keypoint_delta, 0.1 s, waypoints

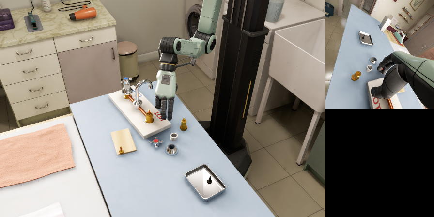R 24 858 1000, -1 100 0, -18 0 -98, 59, tips 20 19 149, 30 98 150, 8 96 150, -13 48 80. Base. Camera 957, 0 65 76, 100 0 0

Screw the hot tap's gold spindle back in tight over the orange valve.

R516504497495499491511500510t500506500i500493500m500492500r500500500 B500500500
